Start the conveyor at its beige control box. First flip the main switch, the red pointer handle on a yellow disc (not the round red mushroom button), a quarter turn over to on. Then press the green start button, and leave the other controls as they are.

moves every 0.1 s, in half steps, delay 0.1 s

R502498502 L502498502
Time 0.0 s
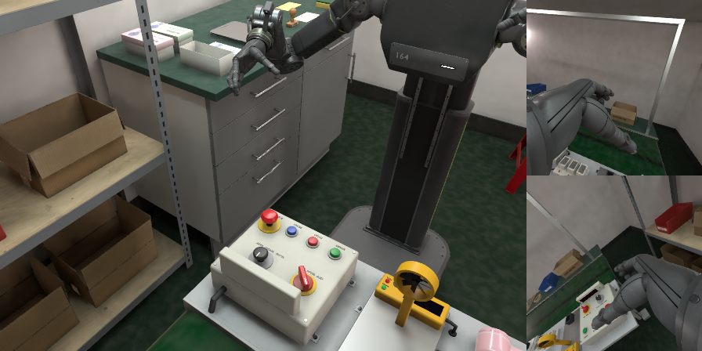C538 R495599464537534413407522469080t513490603i518589604m503590605r489590602l476588586e518628566 L588543387414546476494537593081t513510603i518411604m503411605r489410602l476412586e698534430

Rm500499500
Ri498500500m500484499r500491501l500498501
Ri496500500m500463488r500464495l502480506
Ri496500500m501453468r502446473l505455497
Ri497500500m502464463r502456456l506448473
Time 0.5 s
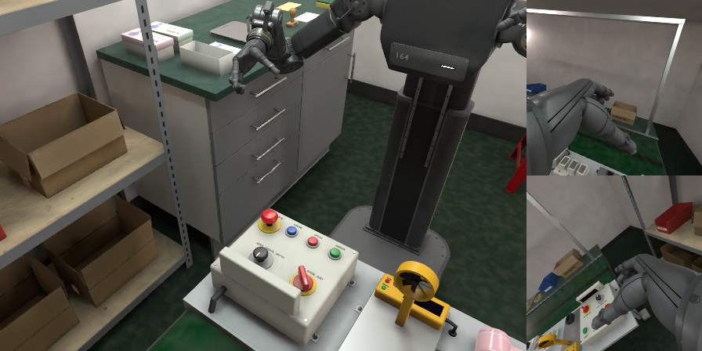C538 R495599464537534413407522469073t513490603i515589604m503563600r489566601l477576590e518628566 L588543387415546476494536593081t513510603i518411604m503411605r489410602l476412586e698534430

Rm502483472l504466460
Rm501496488
Rm500499494l500500487
Rm500500496r500501495l500501496
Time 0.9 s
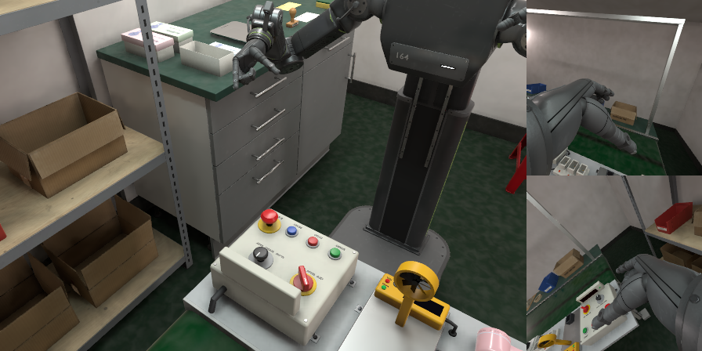C538 R495599464537534413407522469060t513489603i513589604m505537566r491533560l482532553e518628566 L588543387415546476494537593081t513510603i518411604m503411605r489410602l476412586e698534430

R501502492497500508500t500506501i500495501
R500506478495500520500t500511501i500489501
R497512456489500537500t500512501i500488501
R497518436486498553500t500513500i500487500
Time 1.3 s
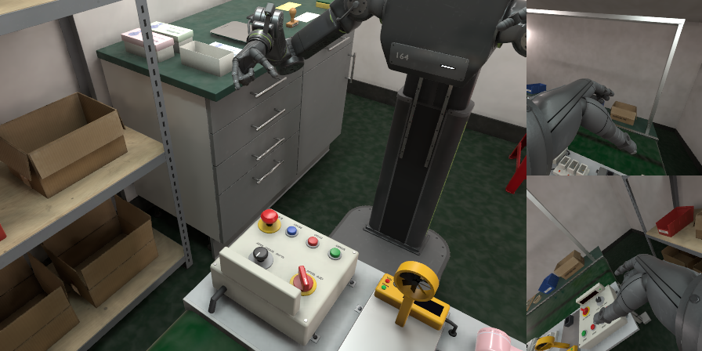C538 R495600463535534413406517469048t513497604i513581605m505537562r491534555l482533551e518628566 L588543387415546476494537593081t513510603i518411604m503411605r489410602l476412586e698534430

R498522418483498567500t500512500i500489500
R499524406484496577500t500507500l500500499
R501526400486496581500t501521497i501479497m500500498r500500498l501500498
R503528398490494583500t500502500i500497500m500499500r500499500l501500500
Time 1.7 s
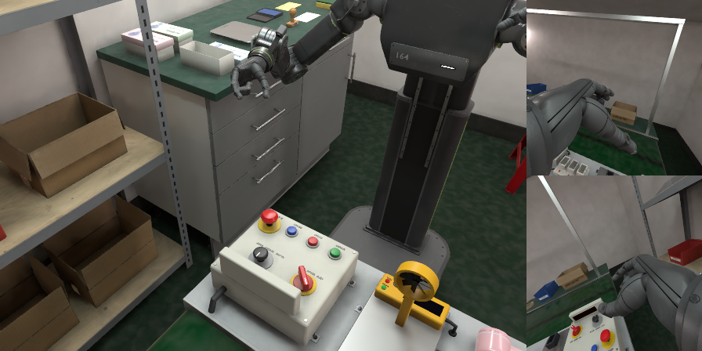C538 R494603450524537410407482468030t513510604i513568605m505537562r491534555l482533550e520633559 L588543387415546476494536593081t513510603i518411604m503411605r489410602l476412586e698534430

R503528398492494586500t501516497i501486497m500500499r500500499l500500499
R506530396496492586500t499492501i499510501m500500501r500500501l500500501
R508530396498492586500i499508501
R510532394502490586500
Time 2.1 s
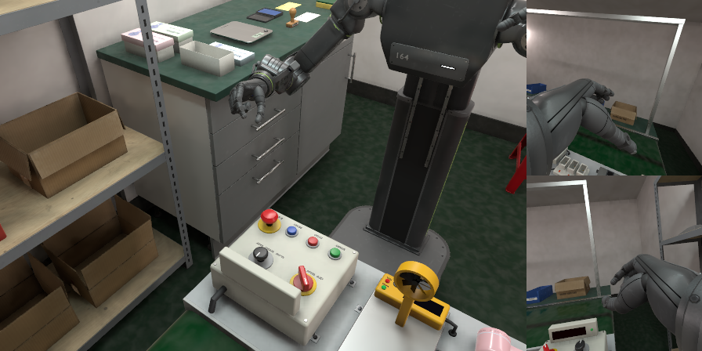C538 R493608434509541409425443466017t513518604i513561605m505536562r491534555l482533550e521637549 L588543386415546476494536593081t513510603i518411604m503411605r489410602l476412586e698534430

R512532395506490587500
R514534395510488585500
R516534397512488585500
R518534397516486583500
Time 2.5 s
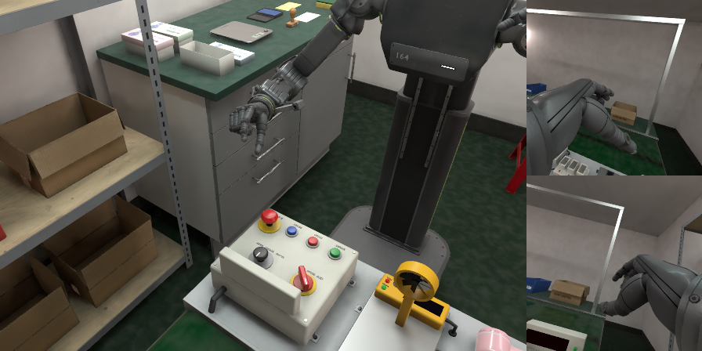C538 R494613417495545411460417461028t512511605i512567605m505536562r491534555l482533550e519636537 L588543386415546476494536593081t513510603i518411604m503411605r489410602l476412586e698534430

R522536397520486582500
R524536397524484582500
R530538398526484580500
R533540400530482578500
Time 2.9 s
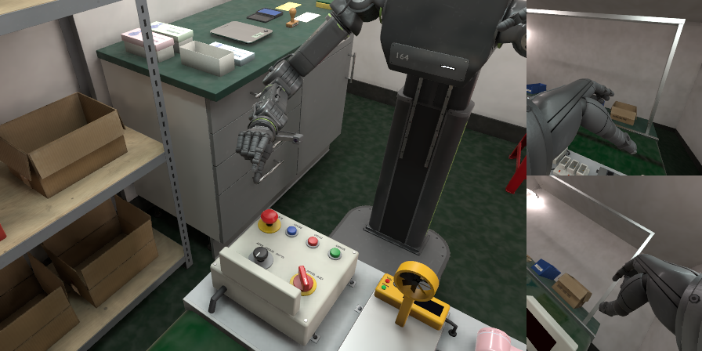C538 R497619401481549415501413450028t512511605i512567605m505536562r491534555l482533550e514630525 L588543386415546476494536593081t513510603i518411604m503411605r489410602l476412586e698534430

R539542403532482577500
R545544407536480577500
R550548413539480575500
R558552420543478573500
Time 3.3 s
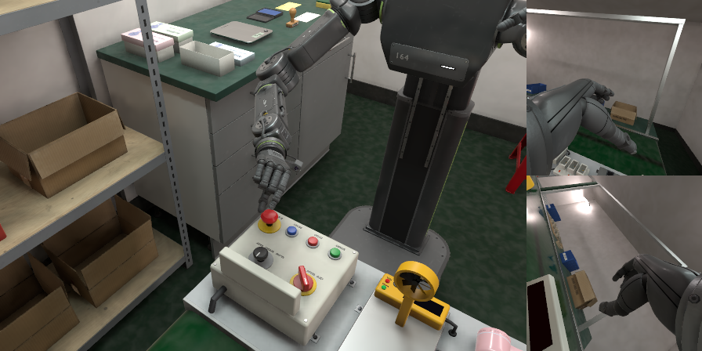C538 R503626385468552421539431439028t512511605i512567605m505536562r491534555l482533550e510618511 L588543386415546476493536593081t513510603i518411604m503411605r489410602l476412586e698534430

R565558433547478570500
R570562445549478568500
R569566465549478564500
R563570487548478560500
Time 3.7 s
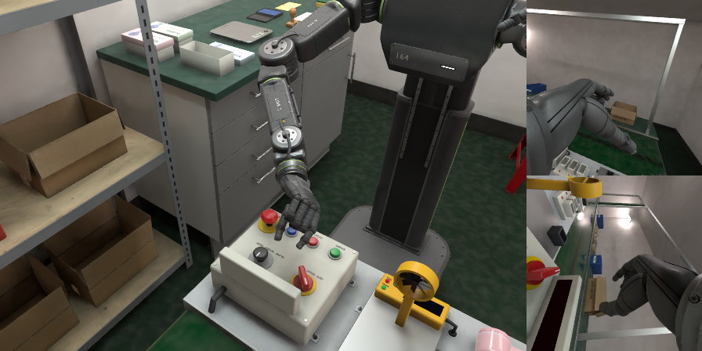C538 R514636374457556429566466433028t512511605i512567605m505536562r491534555l482533550e510601494 L588543386415546476493536593081t513510603i518411604m503411605r489410602l476412586e698534430

R546566505541484547500
R531560520530490532500
R516544521
R509528517
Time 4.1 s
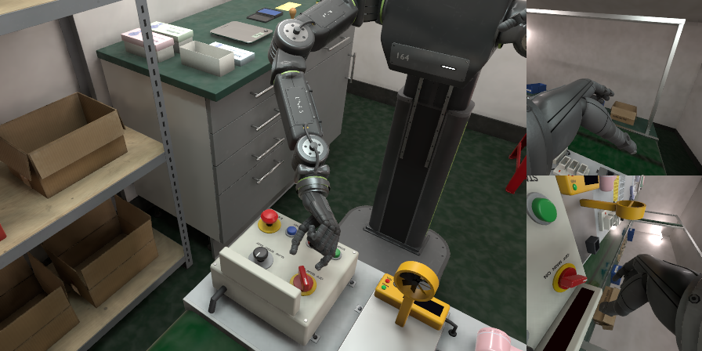C538 R522647375448558437576498436028t512511605i512567605m505536562r491534555l482533550e516587482 L588543386414546476494536593081t513510603i518411604m503411605r489410602l476412586e698534430

hold
hold
hold
hold
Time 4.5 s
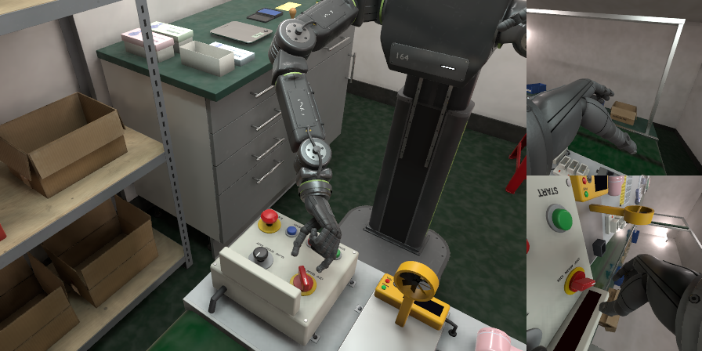C538 R522649375448559438577500436028t512511605i512567605m505536562r491534555l482533550e516587482 L588543386415546476494536593081t513510603i518411604m503411605r489410602l476412586e698534430

R500498504
hold
R498502502
R494514500
R492528495500498500500
R492546495
R492556495t500505500i500496500
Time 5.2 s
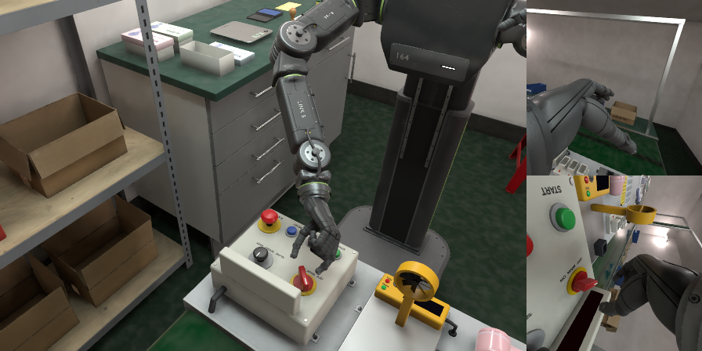C538 R521652375448559438577500436028t512511605i512567605m505536562r491534555l482533550e518590481 L588543386414546476494536593081t513510603i518411604m503411605r489410602l476412586e698534430

R496556500t500506500i500495500
R496546502t500506500i500495500
R500530504t500505500i500495500
Rt500504500i500494500
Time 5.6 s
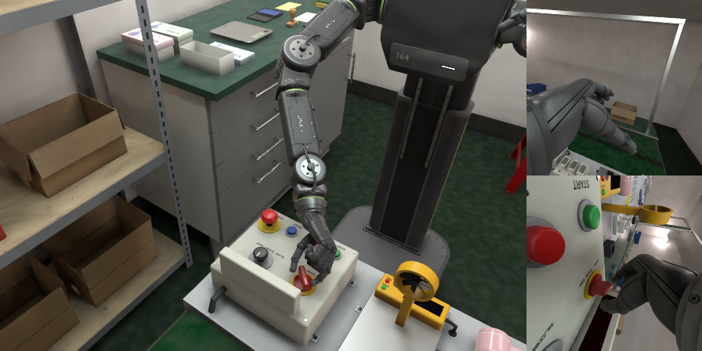C538 R521659374449559438577500436021t512516605i512563605m505536562r491534555l482533550e520597481 L588543386415546476494536593081t513510603i518411604m503411605r489410602l476412586e698534430

Rt500504500i500494500
Rt501508498i501491498
Rt503524493i503477492m500500498r500500498l500500498
R500500502500502500500t505536484i506465483m500500497l501500498
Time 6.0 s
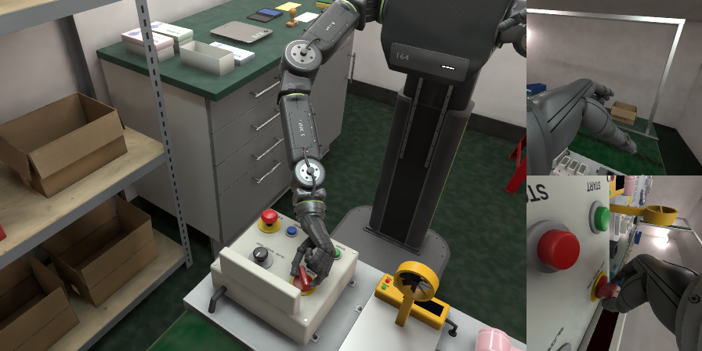C538 R521661374449559437577500437016t511519605i512560606m505536562r491534555l482533550e521599481 L588543386414546476494536593081t513510603i518411604m503411605r489410602l476412586e698534430

R500498502500508496500t506537482i507464480r500500497
R498498498503518492500t506533484i507466481m500500497l501500498
R500496498503530484500t506531484m500500497r500500498
R500496498504540478500r500500498l500500498
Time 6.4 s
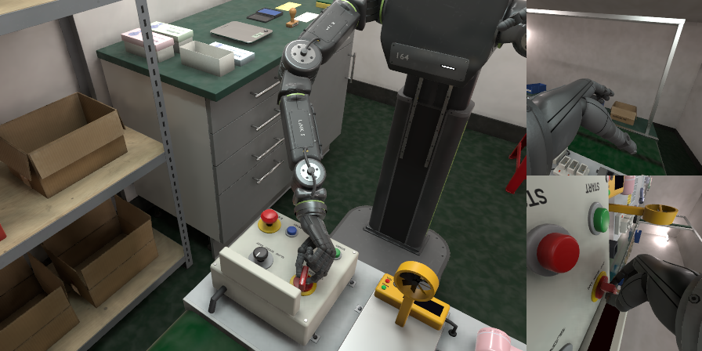C538 R521661374448561440574499433001t512529602i514549603m505536558r492534552l483533548e522598480 L588543387414546476494536593081t513510603i518411604m503411605r489410602l476412586e698534430

R500496498502548474500t506532482i506470481m500500497r500500498l500500498e520490479
R500496496502552470500
R500496496500556468500m500500498r500500498l500501498
R498496496498556468500
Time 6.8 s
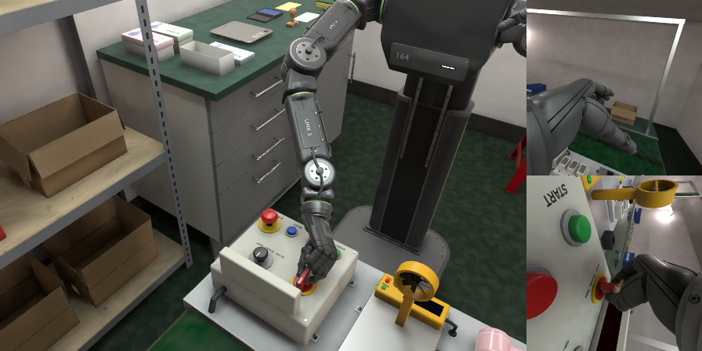C538 R521661374444568452559492419001t512530602i514549603m505537555r492534550l482533546e524597479 L588543387414546476494536593081t513510603i518411604m503411605r489410602l476412586e698534430

R498498498494556468500m500501498r500501498l500501498
R498498498493554465500
R496498498491554465500
R496496498489552463500
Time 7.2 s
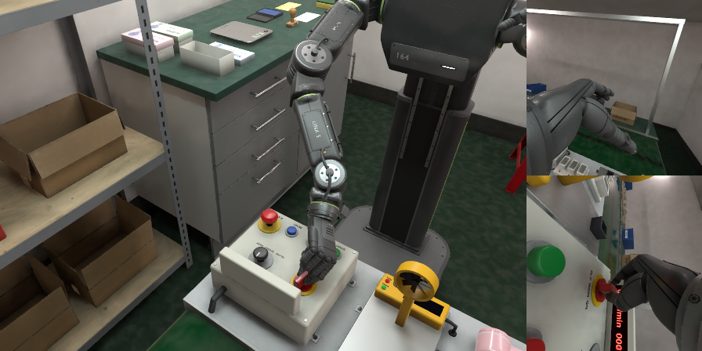C538 R521661374446578469527481406001t510530602i514548603m506537553r492534548l482534544e528599476 L588543386414546476494536593081t513510603i518411604m503411605r489410602l476412586e698534430

R496496500487550465500t509532482i506471482r500501499l500501499
R496496500484546467500e519512493
R496498502486538471500t511532482
R496498502488528477500
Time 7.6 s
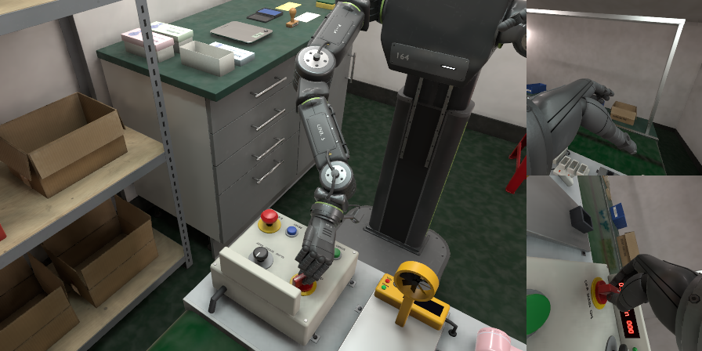C538 R521661374453585476502474404000t509530602i514548603m506537553r492535547l482535543e530601476 L588543386414546476494536593081t513510603i518411604m503411605r489410602l476412586e698534430

R498498500491518485500
R498498500495508492500 L500500502
hold
hold
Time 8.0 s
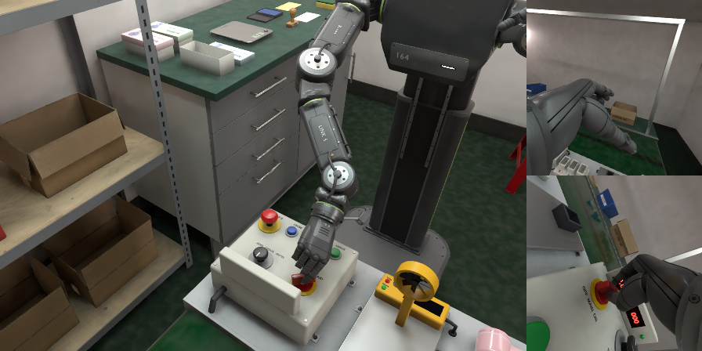C538 R521661374458588477487470406000t510531602i514548604m506537553r492535547l482535543e530601476 L588543387414546476494536593081t513510603i518411604m503411605r489410602l476412586e698534430

R500498502500500500500
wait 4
R500498502t511531482i507470481r500501500
hold
hold
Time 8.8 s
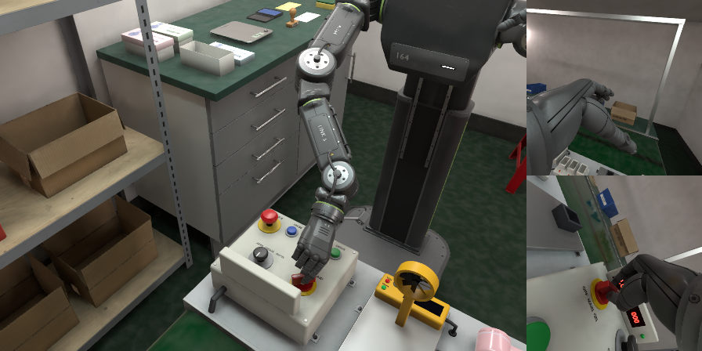C538 R521661374459588478487470406000t510531602i514549604m506537553r492536547l482535543e530601476 L588543386414546476494536593081t513510603i518411604m503411605r489410602l476412586e698534430

hold
Rt508521490i504479489
Rt502505498i501495498
R498498500t500499500i500501500
Rt500499500i500501500
R498498500498502500500t501499500i500502500
Rt501499500i500502500
Rt501498500i500503500
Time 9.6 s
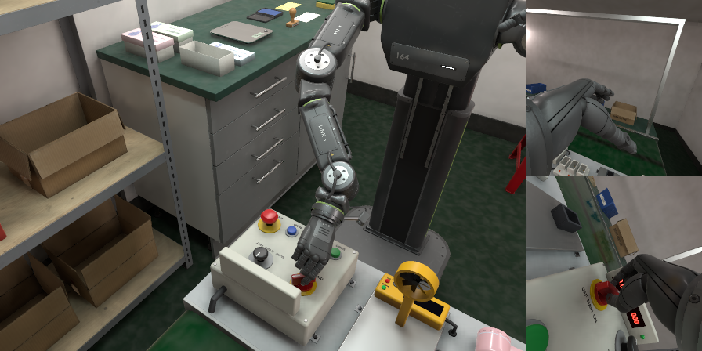C538 R521661374459588477486469406005t510527602i514551604m506537553r492536547l482535543e531601476 L588543386414546476494536593081t513510603i518411604m503411605r489410602l476412586e698534430

Rt501498500i500502500
hold
hold
R502492504
R503476508
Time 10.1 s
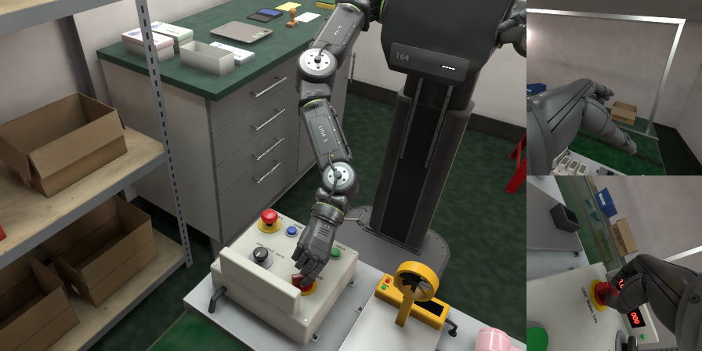C538 R521661374459588477486469406007t510525602i514553604m506537553r492536547l482535543e531601476 L588543386414546476494536593081t513510603i518411604m503411605r489410602l476412586e698534430

R509456515498498500500
R526440532492496503500t500499500i499501500m500499502r500500501l500500501
R542434551483496507500t501497502i499503501m500500505r500500503l501498502
R561448573475494512500i499503501m500499506r500499504l500499504e434494549
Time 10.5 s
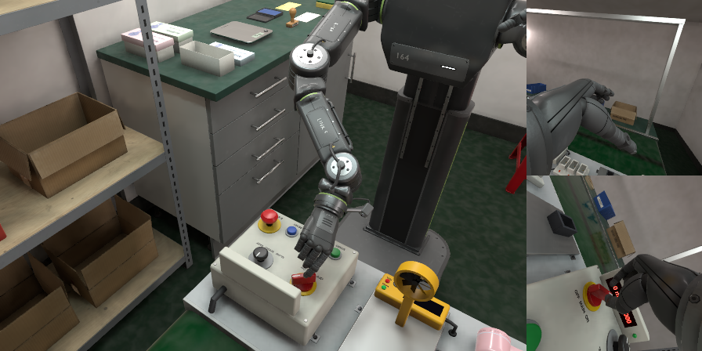C538 R523655376458587475487467406008t511525602i513554604m506537554r492536548l482535543e526599477 L588543386414546476494536593081t513510603i518411604m503411605r489410602l476412586e698534430

R572470585469494514500t502497502i500503501m500498504r500497504l501498504e446514552
R576502590465492515500m500500504r500498505l500499504e464536548
R572528582467492516500i500501500l500499503
R556546562473494512500m500501503r500500502l500500502
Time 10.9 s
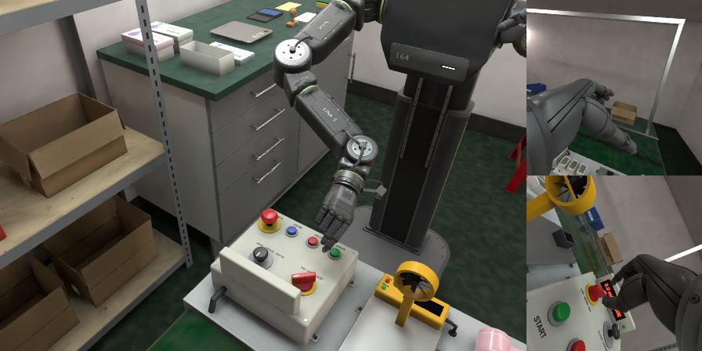C538 R533651388453579461493452412012t512521604i513557605m506536560r492534553l482533548e517600485 L588543386414546476494536593081t513510603i518411604m503411605r489410602l476412586e698534430

R537548541481496509500r500500501
R520536524r500500501l500500501
hold
hold
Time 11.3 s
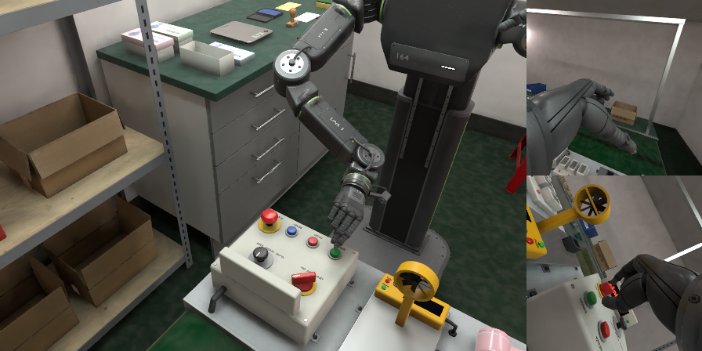C538 R539657394450572452498443418013t513521604i513558605m506536562r492534555l482533550e518608489 L588543386414546476494536593081t513510603i518411604m503411605r489410602l476412586e698534430

R500502504
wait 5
R500498504
hold
hold
hold
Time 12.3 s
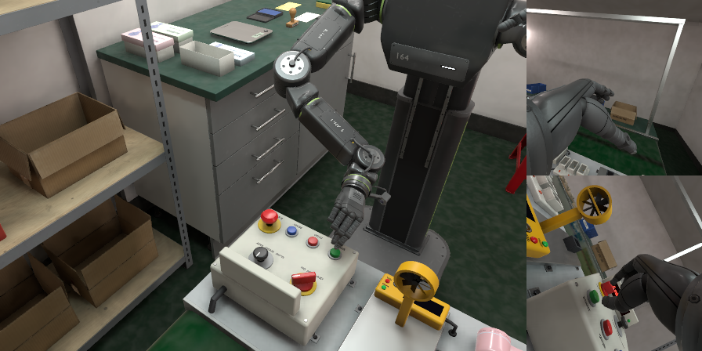C538 R539658394450572452498443418013t513521604i513558605m506536562r492534555l482533550e518608489 L588543386414546476494536593081t513510603i518411604m503411605r489410602l476412586e698534430

Rt507503500i499506501m499500502
Rt527515497i500520500m499503518r500499508l501500502
Rt541531485i502545490m497532541r498512533l500501516
Rt537545471i507551480m497577532r495550544l492524536
Rt513551463i508540478m499585508r494585519l485560527
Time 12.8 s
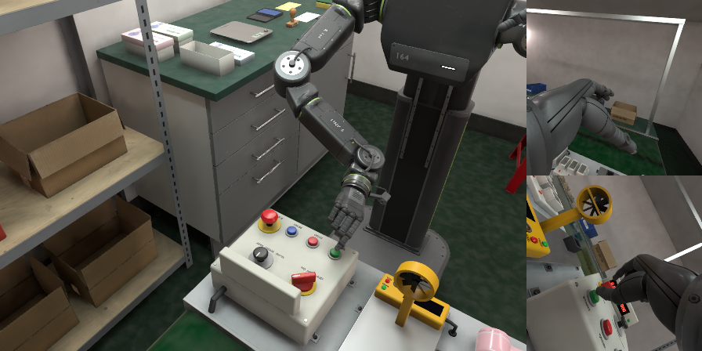C538 R539658394450572452498443418013t538533602i513579605m504540583r492533567l482532554e518608490 L588543386414546476494536593081t513510603i518411604m503411605r489410602l476412586e698534430

Rt493540470i507520485m501559486l483567505
Rt491520484i504507493m502521486l487547488
Rt492506497i500497503m501502497r500509494l496518488
Rt497493506i494476518m500480510r500491507l499501499
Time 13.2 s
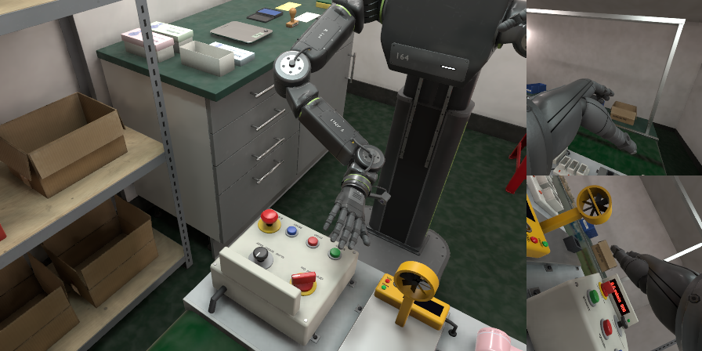C538 R539658394450572452498443418023t551585564i521618584m503623591r486616587l464600575e518608490 L588543386414546476494536593081t513510603i518411604m503411605r489410602l476412586e698534430

Rt492480510i492447524m500436509r502453514l504475513
Rt484469508i495433516m501419479r505424492l512444504
Rt474461499i499446504m502439461r506431465l515438479
Rt478470494i501470497m502474464r501463456l511457465
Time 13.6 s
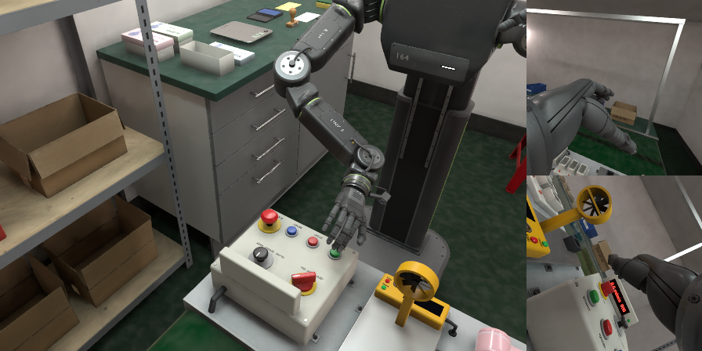C538 R539658394450572452498443418000t541568574i514572608m503562600r490571600l470574588e518608490 L588543386414546476494536593081t513510603i518411604m503411605r489410602l476412586e698534430

Rr500491475l506487471
Rt493492498m500499495r501499493l503498489
Rt497497499i500497499r501500496l501500495
R498504502l500500497
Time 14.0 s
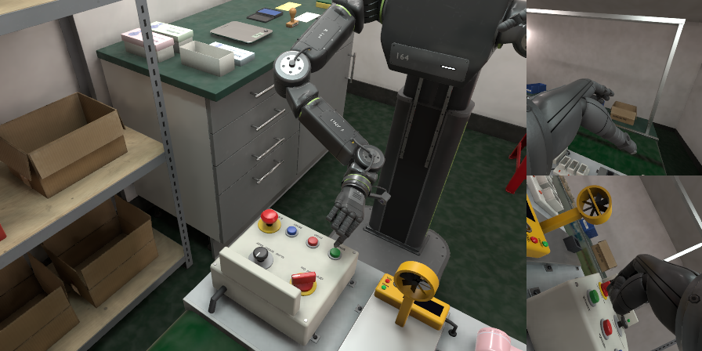C538 R539658394450572452498443418000t519539568i515542605m505537564r491534559l481533553e518608490 L588543386414546476494536593081t513510603i518411604m503411605r489410602l476412586e698534430

R498514500498500500500r500500497
R500522500i500499500
R500526500
R502524500
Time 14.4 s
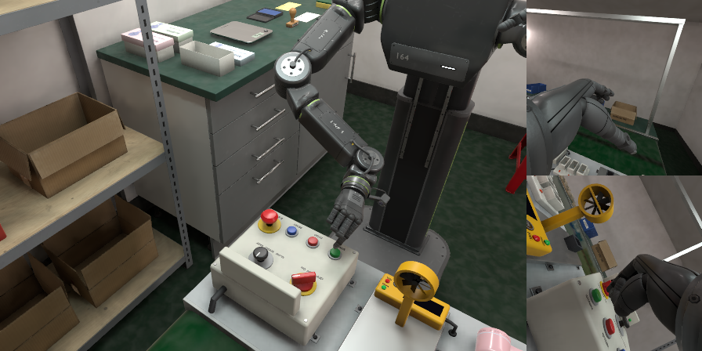C538 R538659394450572452498443418000t518538568i514540605m505537563r492534555l481533550e518610490 L588543386414546476494536593081t513510603i518411604m503411605r489410602l476412586e698534430

R500522502
R500518502
R498516504
R498514502
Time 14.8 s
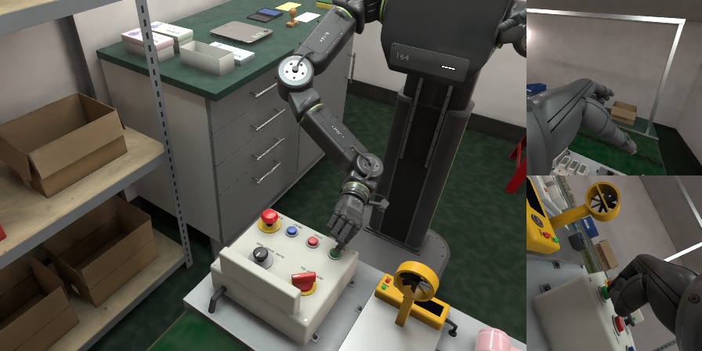C538 R539663393450572451498443418000t518537568i514541605m505537563r492534555l481533550e520612489 L588543386414546476494536593081t513510603i518411604m503411605r489410602l476412586e698534430

R498512502
hold
hold
hold
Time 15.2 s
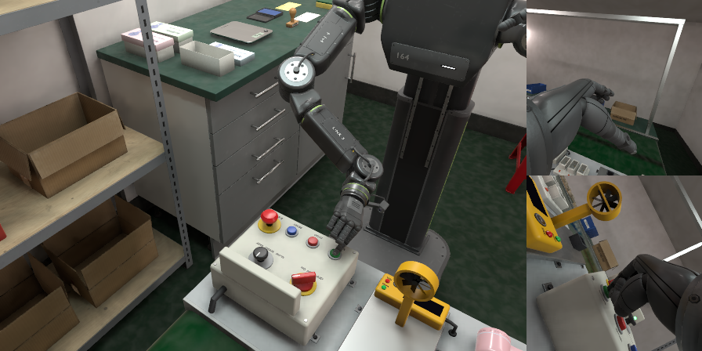C538 R539664394450571451498442418000t518537568i514542605m505537563r492534555l481533550e520612490 L588543387414546476494537593081t513510603i518411604m503411605r489410602l476412586e698534430

Ri501497499
hold
Ri501496499
R498504502
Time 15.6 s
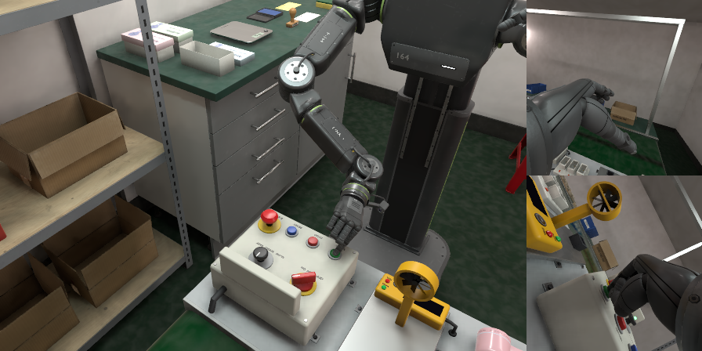C538 R539664394450571451498442418000t518537568i514542605m505537563r492534555l481533550e520613490 L588543387414546476494536593081t513510603i518411604m503411605r489410602l476412586e698534430

R498486504e492486497
R500462506i500495498e482472499
R501430514500492500500e461454509
R502400526500484500500i500497499e442438524
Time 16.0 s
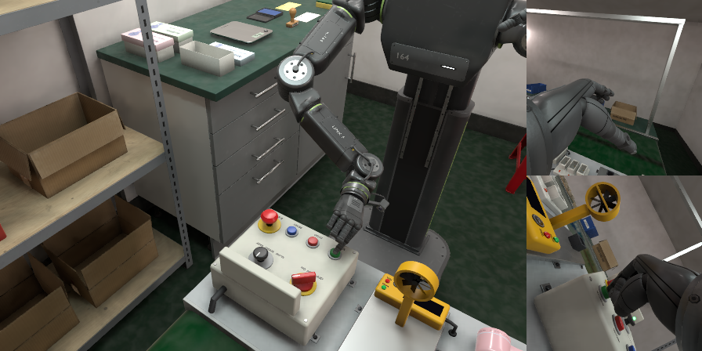C538 R539661394450572451498443418000t518537568i515538604m505537563r492534555l481533550e518609490 L588543386415546476494536593081t513510603i518411604m503411605r489410602l476412586e698534430

R507382545500474500500i500501500e427426543
R510378561500468500500e422420556
R513384573500464500500e423422569
R512394581500464500500i499504501e430428575
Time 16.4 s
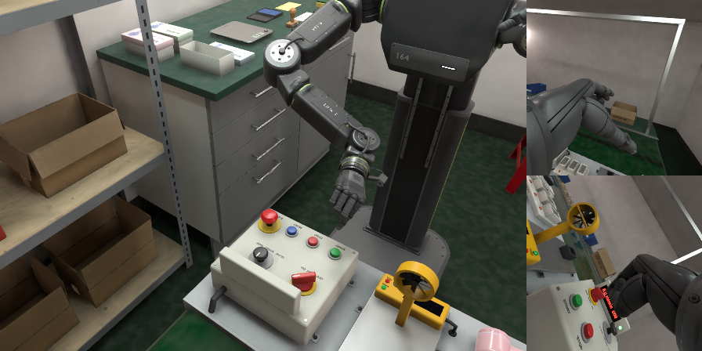C538 R540646399456572446506443418000t518537568i515537604m505537563r492534555l481533550e510601494 L588543386414546476494536593081t513510603i518411604m503411605r489410602l476412586e698534430

R512414577500470500500e443438570
R511436565500476500500
R509460545500484500500i500501501
hold
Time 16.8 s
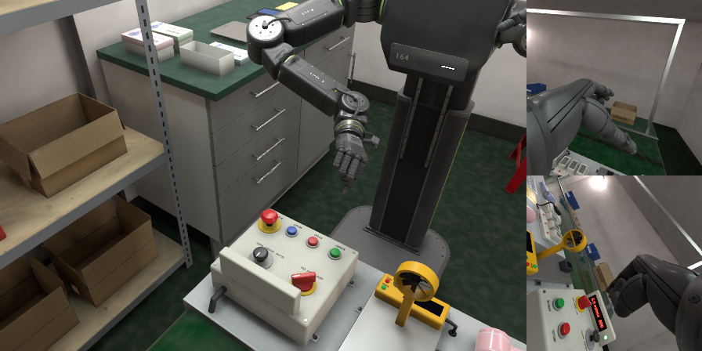C538 R542632410465572440520443421000t518537568i515539604m505537563r492534555l481533550e500591505 L588543386414546476494536593081t513510603i518411604m503411605r489410602l476412586e698535430

Ri500501500
hold
hold
hold
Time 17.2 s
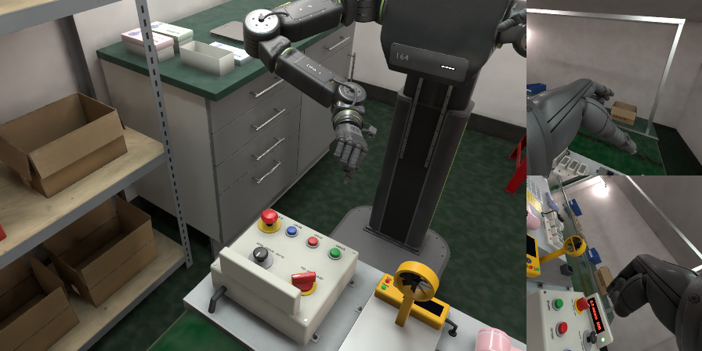C538 R543630412467572438523443421000t518537568i515539604m505537563r492534555l481533550e498589508 L588543386414546476494536593081t513510603i518411604m503411605r489410602l476412586e698534430

hold
hold
Rt500500501
Rt499499513i499512503m500500507r500499503
